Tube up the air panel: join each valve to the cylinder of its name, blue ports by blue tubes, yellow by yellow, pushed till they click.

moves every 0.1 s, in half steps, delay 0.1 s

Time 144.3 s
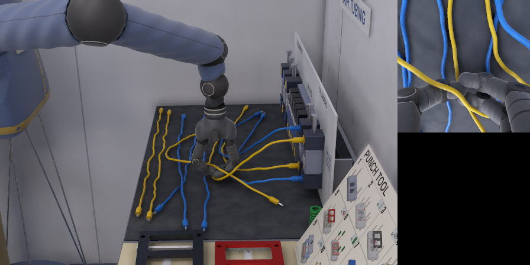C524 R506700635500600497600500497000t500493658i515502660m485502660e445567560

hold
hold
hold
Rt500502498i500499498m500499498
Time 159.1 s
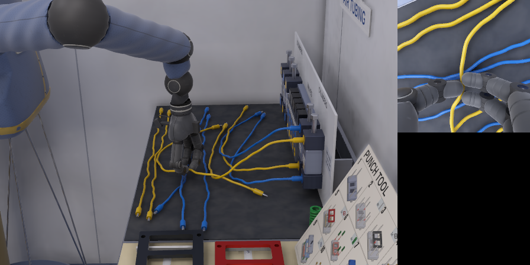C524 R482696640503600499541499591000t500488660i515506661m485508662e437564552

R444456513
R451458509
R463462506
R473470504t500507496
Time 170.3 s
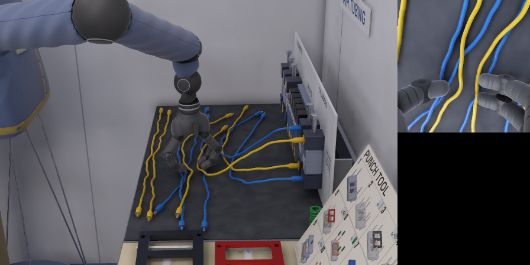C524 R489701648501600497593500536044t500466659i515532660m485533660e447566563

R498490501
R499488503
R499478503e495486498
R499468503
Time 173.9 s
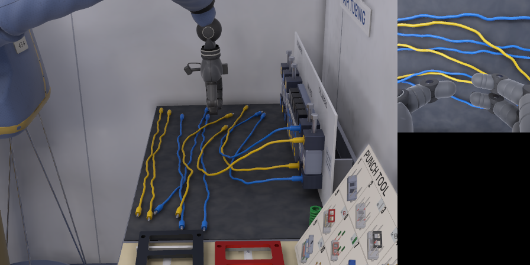C524 R506679707503600500497500600021t500477658i515521660m485521660e467546617

R508502545500464500500
R508504545499466498500
R509504544499466498500e507498543
R510504546502464499500e507500543
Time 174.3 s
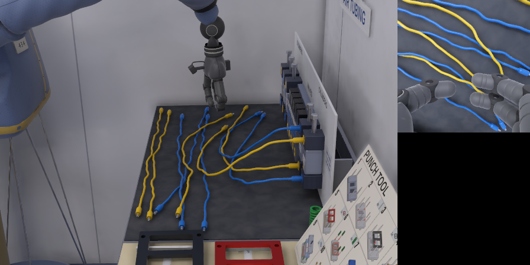C524 R509680717503600500471500596021t500477658i515521660m485521660e469545626

R509506549502464499500e508502545
R510508550500464500500
R509510553500464500500
R510514555499466498500
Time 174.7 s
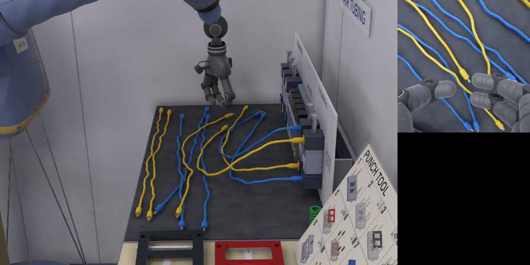C524 R511682726502600502449500586021t500477658i515521660m485521660e470545634

R510520559499468498500
R511524566500470500500
R509532566502482499500e511528566
R508536560
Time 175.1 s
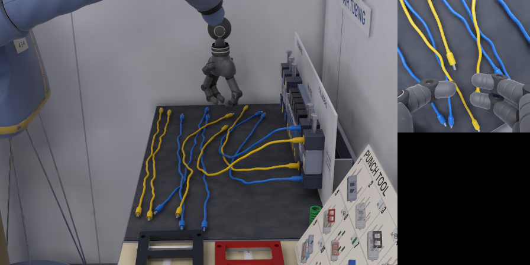C524 R514688740502600502428500569021t500477658i515521660m485521660e472549651

R505534548
R501530535
R499522522
R499516516
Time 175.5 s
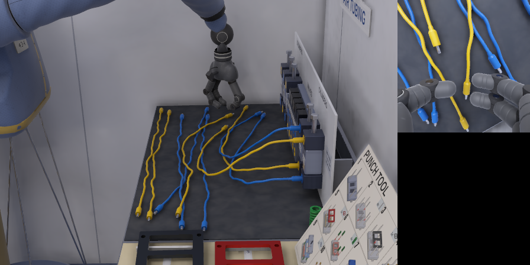C524 R515695750502600503427499569021t500477658i515521660m485521660e474555659

R500506509
hold
hold
R498498501
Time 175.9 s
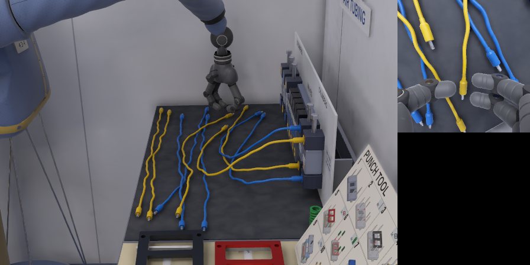C524 R516697751502600503427500569021t500477658i515521660m485521660e474556660

hold
R497498499
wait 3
R496508500
R494518501
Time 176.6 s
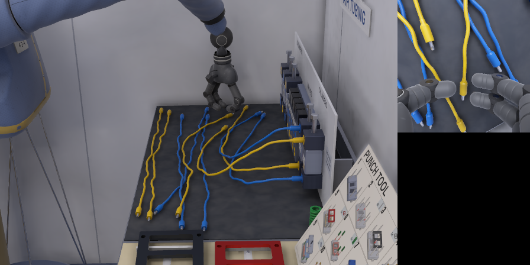C524 R515697751502600503427500569021t500477658i515521660m485521660e474556660

R494524501
R496526500
R498524501500498500500
R499518503
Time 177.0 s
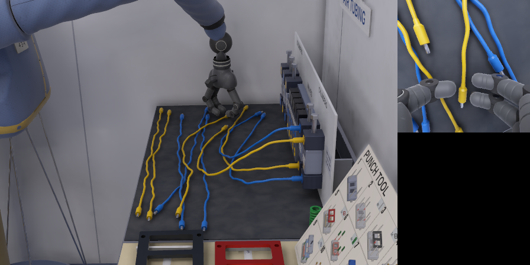C524 R515703750502600503427499569021t500477658i515521660m485521660e476561660

R496508502
R496502502
Re499500507
hold
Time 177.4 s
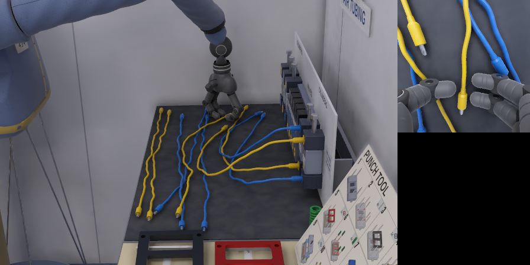C524 R515705750502600503427499568021t500477658i515521660m485521660e476562660

hold
hold
hold
hold
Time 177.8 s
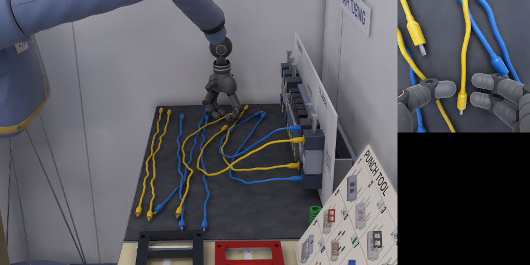C524 R515705750502600503427499568021t500477658i515521660m485521660e476561661

hold
Rt500504501i500496501m500496501
R499500503t500505501
R501502502i500495500m500495500
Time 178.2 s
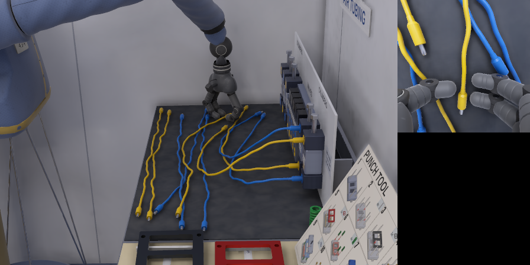C524 R515705750502600503427499568017t500479659i515519660m485519660e476561661

Rt500504500i500495500m500495500
R498500501t500504500i500495501m500495500
Ri500496501m500495500
R498498501t500504500i500495501m500495500
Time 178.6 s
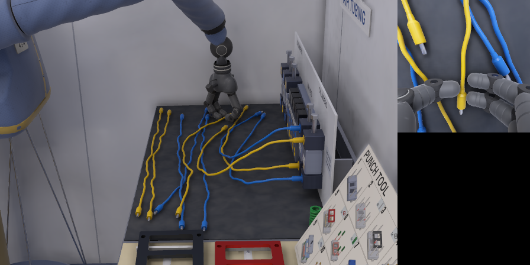C524 R515705751502600503427499568006t500484659i515513660m485514661e476561661

R498496501t500504499i500495500m500500499
R498492501t500502499i500495500m500501499
R498484501t500500499i500494499
R496472502i500494499
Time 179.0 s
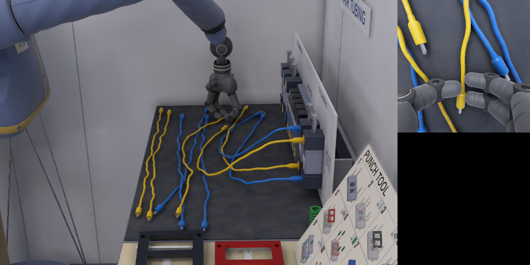C524 R515704750502600503427499568004t500485660i515509661m485514660e476560660

R496464502t500502499i500497499
R499460503t500504498i500498498m500498499
R499462503t500506496i500497497m500497498
R498474501t500507496i500496497m500496498
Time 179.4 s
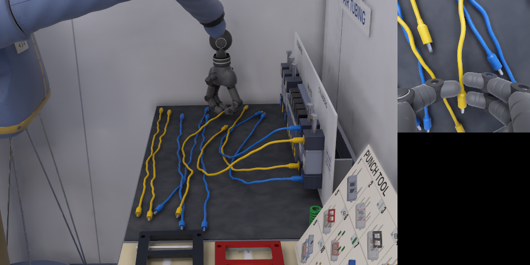C524 R515698750502600503427500568004t500484660i515508661m485514660e475557659

hold
hold
hold
R498480501
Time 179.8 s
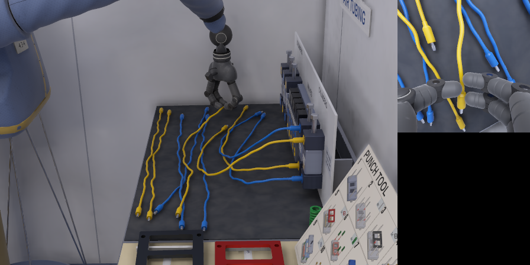C524 R515695750502600503427499568002t500486659i515508660m485513659e474555659

R499458498e491474500
R499438489
R503426479498502501500
R511420457500510500500
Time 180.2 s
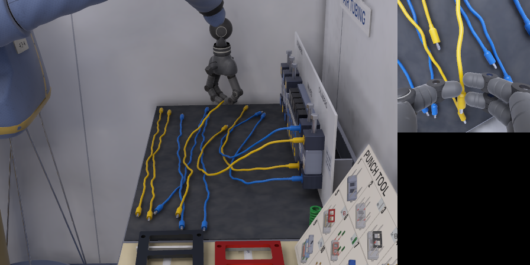C524 R515687749502600503427500568002t500486659i515508660m485513659e472549657

R517422437500518500500
R521436417500524500500e486466432
R524452409500530500500e489478428
R525468402500534500500e491490423
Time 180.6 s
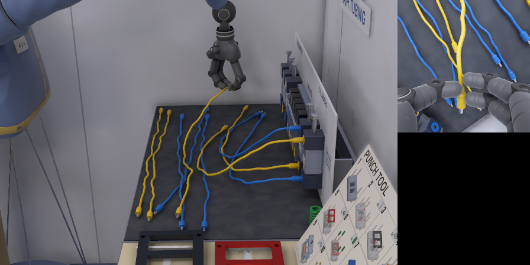C524 R520671733503600503438500578002t500486659i515508660m485513659e468538639

R528482399500534500500e492500422
R528494399498536501500e494510426
R528502399498538501500e495518427
R528510399500536500500e494520430
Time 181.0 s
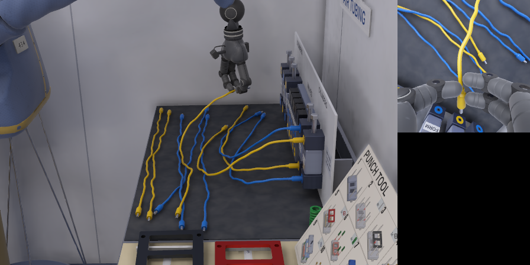C524 R525667714504600502458499591002t500486659i515508660m485513659e466538626

R530514398499536498500
R529522401497534499500
R530528402497532499500
R531534406499530498500e495532447
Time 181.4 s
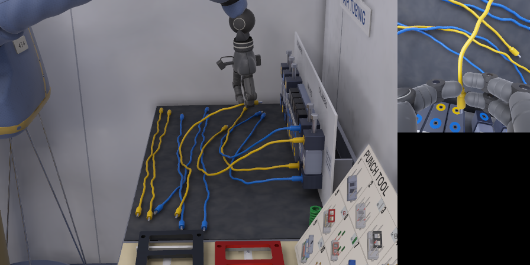C524 R532671691505600501484500599002t500486659i515508660m485513659e464543610

R532538408499526498500e495532452
R531542411499518498500e498536457
R530546413e501542460
R528544427500502500500e505560458
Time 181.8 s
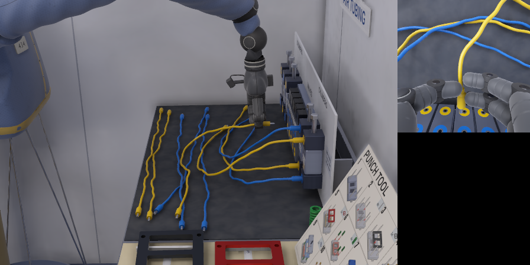C524 R539680670505600500503500600002t500486659i515508660m485513659e463549599

R525540440e506562464
R520534453
R517524466497500499500
R511514477
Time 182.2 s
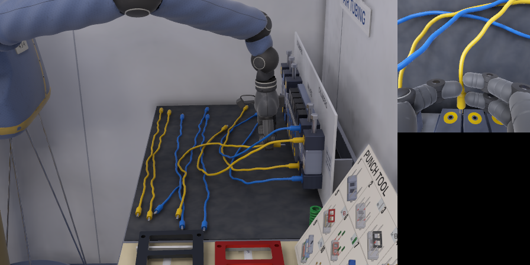C524 R545690656505600501504499600002t500486659i515508660m485513659e463560591

R508506485
R503502492
hold
hold
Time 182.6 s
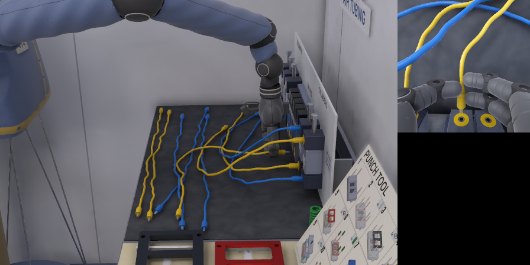C524 R547693652505600500504500600002t500486659i515508660m485513659e463561590

hold
hold
hold
R497496503
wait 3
R503490503
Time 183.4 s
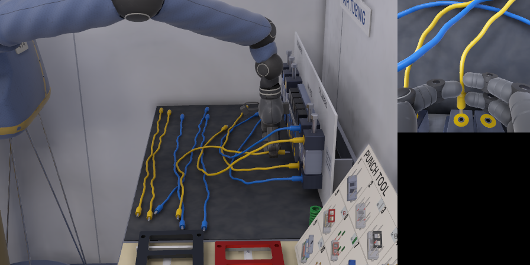C524 R547692652505600500504500600002t500486659i515508660m485513659e463561591

R508486503500498500500
R511490504
R510494502
R507498501
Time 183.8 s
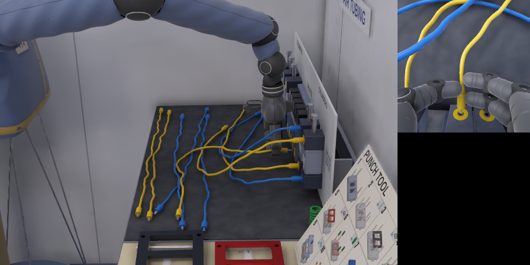C524 R549691652505600500503500600002t500486659i515508660m485513659e464561592

R505502502
R503504503
R503502503
R504500500
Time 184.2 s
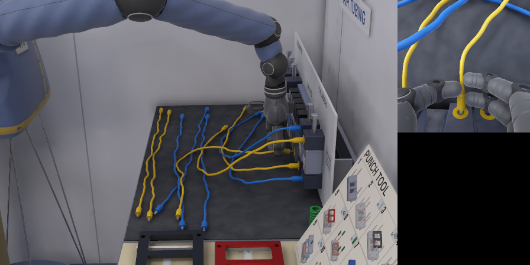C524 R551692652505600500503500600002t500486659i515508660m485513659e464562593

R504500500
Rm500497499
hold
hold
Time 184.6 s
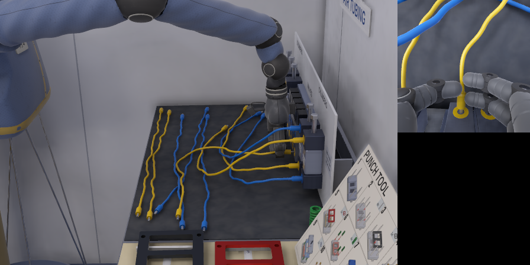C524 R552693652505600500503500600002t500486659i515508660m485512659e465563593

R504496500t500509495i500493496m500494497
R510494498t500513492i500490494m500491496
R513494499t500513492i500489494
R515496500m500490495
R515496500
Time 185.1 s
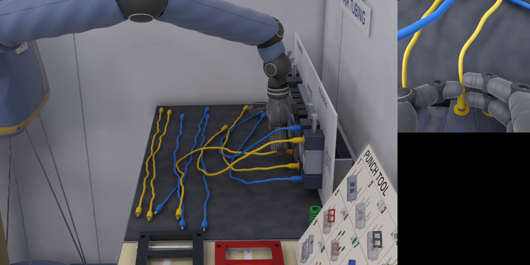C524 R553692652505600500503500600000t500488658i515507660m485512659e465563594

R518496501
R520496500
R522496501
Rt500512492
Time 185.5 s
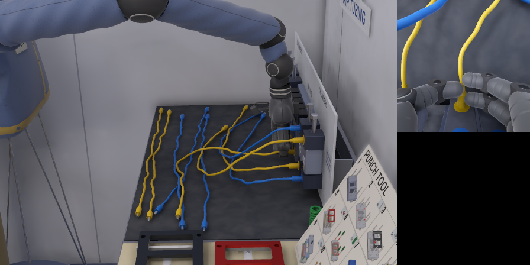C524 R555693652505600500503500600000t500488658i515507660m485512659e466564596

R518494501i500490494
hold
hold
R512494501
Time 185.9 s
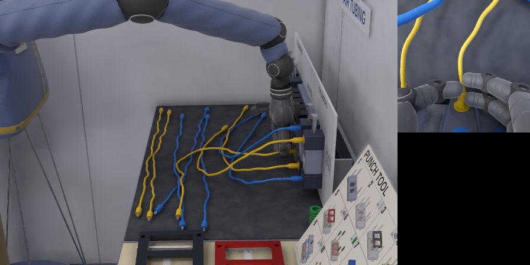C524 R555693652505600500503500600000t500488658i515507660m485512659e466564596

R505494502
R499496503e503498507
R495496503
R495494503
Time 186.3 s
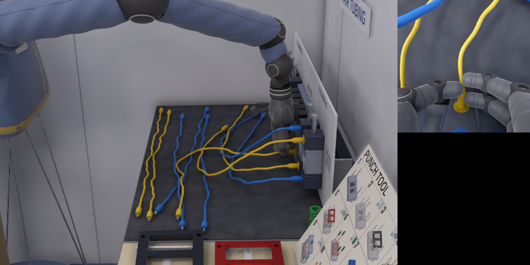C524 R555693652505600500503500600000t500488658i515506660m485512659e466563595

hold
R495496504
Rt500511494i500491495m500491497
Rt500509495i500492496m500493498
R499496503t500505496i500497497m500497498
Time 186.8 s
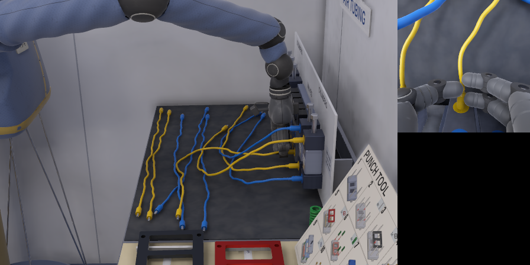C524 R554693652505600500503500600000t500488658i515507660m485511659e466563595

Rt500497499i500507499m500504500
R499494503t500491500i500513500m500508501
R496490502t500491500i500513500m500509501
R487482506t500493500
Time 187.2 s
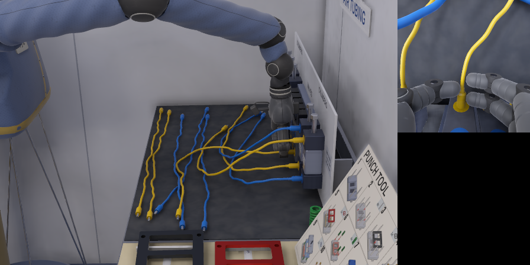C524 R555692652505600500503500600011t500482658i515515660m485516659e466563595

R477472513t500497500i500504500m500503500
R471462533t500499500i500501500
R466456555500498500500t500501500
R467460577500488500500e506476532
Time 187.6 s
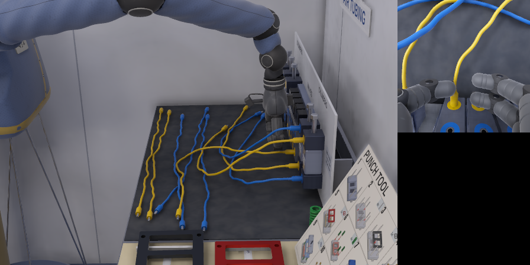C524 R550686657505600500503500600021t500477658i515521660m485521660e464559594

R470466591501478502500e511476548
R473474599499470503500e515482557
R477480597498466501500e516488559
R479488593500464500500e516492559
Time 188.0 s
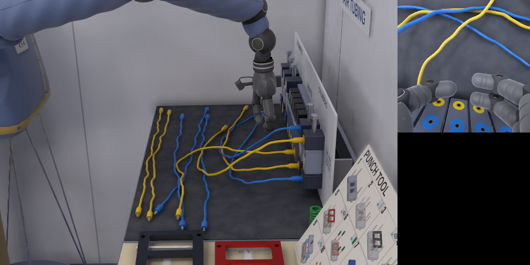C524 R544680676505600500485500599020t500478658i515521660m485521660e466553603

R481492588501464502500e514492559
R483492583501464502500
R485494582500464500500
R487498581500464500500
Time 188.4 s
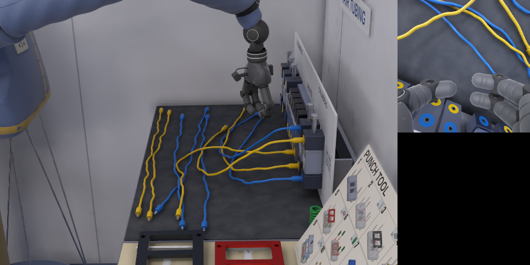C524 R540678697504600502456500590020t500478658i515521660m485521660e469550619

R489500580500464500500
R488500578500464500500e510498564
R488500578500464500500e509498566
R487502581500464500500e508502569
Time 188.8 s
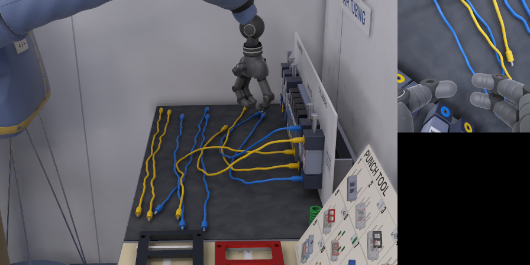C524 R538679714503600502433500574020t500478658i515521660m485521660e471548633

R488504583500466500500e509506571
R489506586500464500500e507508576
R490510588500464500500e506512579
R487514592500464500500e504516584
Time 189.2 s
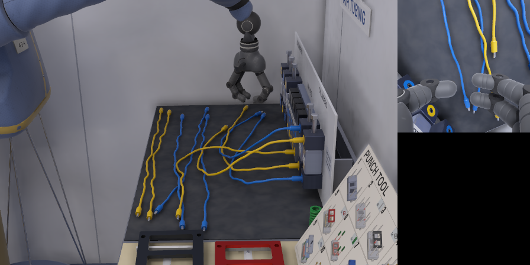C524 R536681730502600503417500556020t500478658i515521660m485521660e472548645

R488516598500466500500e502520590
R489522600500472500500e501528592
R489528600501478497500e500534590
R489532586501488497500
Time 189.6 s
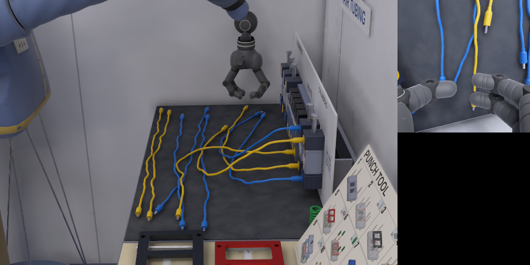C524 R534686751500600503406499535020t500478658i515521660m485521660e472552664

R493532570e506554561
R494532549e511560537
R495532533e509552524
R497526517
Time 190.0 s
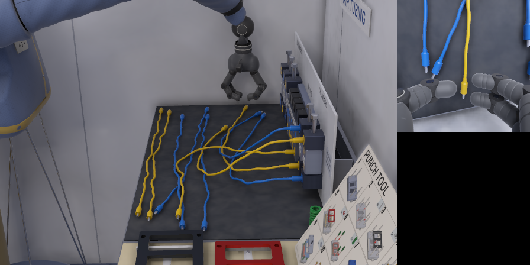C524 R533693765501600503405500532020t500478658i515521660m485521660e473561677

R495518509
R497508503
R498500501
hold
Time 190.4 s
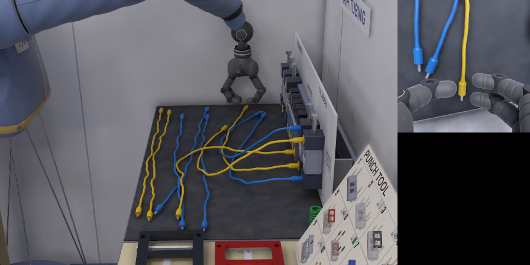C524 R533697767501600503405500532020t500478658i515521660m485521660e474565679

hold
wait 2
R497498499
R499498498
hold
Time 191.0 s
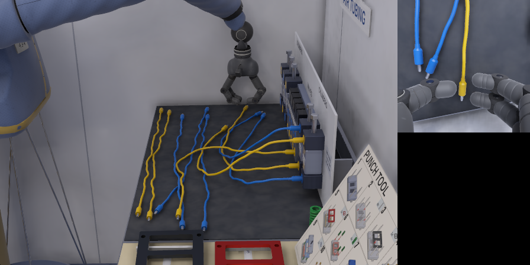C524 R533697767501600503405500532020t500478658i515521660m485521660e474565679

hold
hold
R496508502
R497518499
R497524499
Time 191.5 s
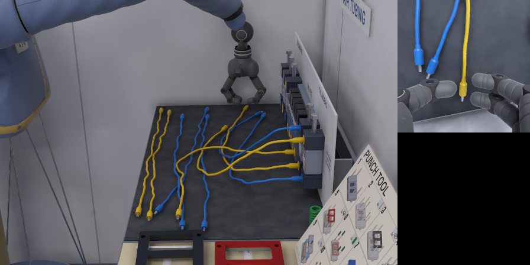C524 R533698767501600503405500532020t500478658i515521660m485521660e474567679

R498526501
R496526502
R497520499e505530502
R499508498e505526497
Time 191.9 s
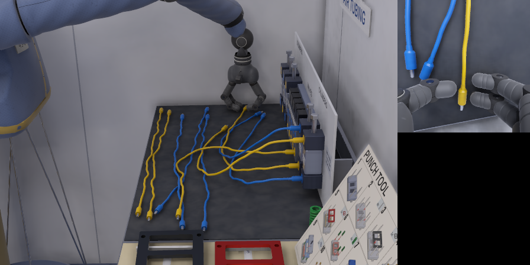C524 R533704767501600503405500532020t500478658i515521660m485521660e475570680

R498500501500500500500
hold
hold
R498500501t500504500i500496500m500496500
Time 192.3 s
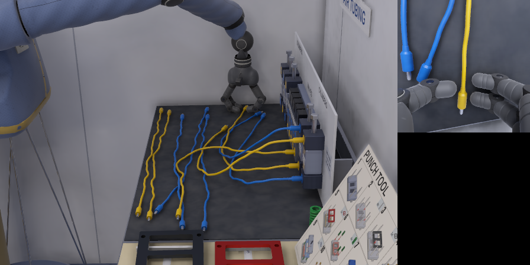C524 R533705767501600504405500532020t500478658i515521660m485521660e475572679

Rt500505500i500495500m500495500
R498500501
R498500501t500503500i500496500m500495500
Rt500503500i500496500m500495500
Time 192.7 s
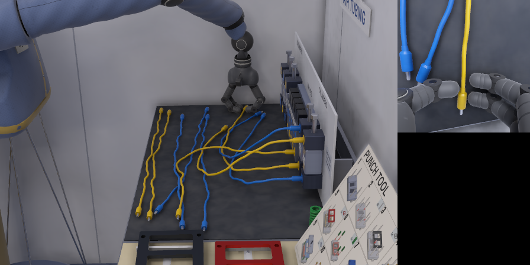C524 R533705767501600503405500532012t500482658i515517660m485517660e475573679

Rt500503500i500496501m500495500
R498496501t500503500i500496501m500495500
R498494501t500504500i500496501m500501500
R497490499t500499500i500495500m500501500
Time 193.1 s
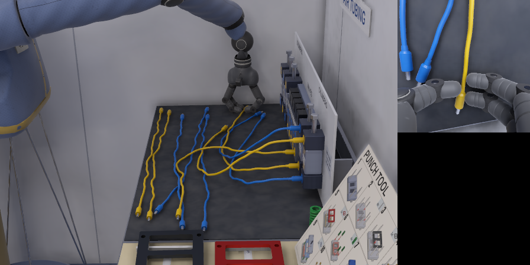C524 R533705767501600503405500532005t500485659i515512660m485512660e475573679

R497482499i500495499
R498474501i500494499
R498466501i500495499
R498460501i500495500
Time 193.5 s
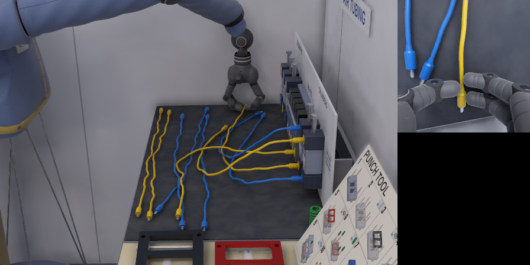C524 R533701767501600503405500532005t500483659i515507660m485514661e475570678

R498460501t500504498i500499499m500498499
R498474501t500506497i500498498m500496498
Rt500507496i500497497m500495497
hold
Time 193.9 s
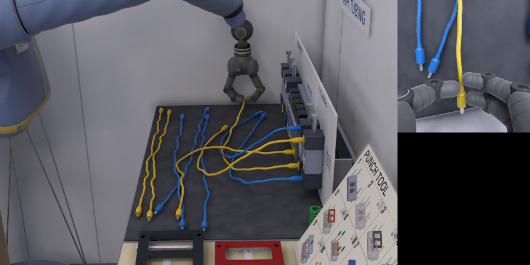C524 R533695767501600504405500532003t500484659i515507661m485513660e474566678

hold
R494482492
R492464482
R491450467
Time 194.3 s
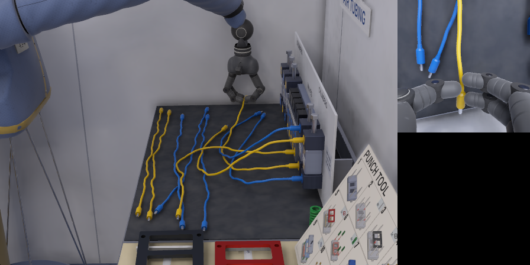C524 R532693765501600503405500532002t500485658i515507660m485512659e474564675

R488446450500502500500e498458453
R488444435499512498500
R489446424497522495500
R490458421497530493500
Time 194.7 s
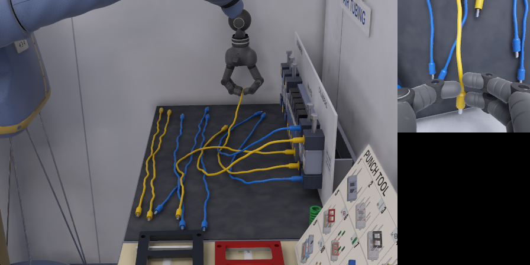C524 R531683756502600503407501536002t500485658i515507660m485512659e474555665

R491468423495534494500
R492476431495534494500m500497499e495484452
R494482434492534493500e494484463
R495486436492534493500e496490467
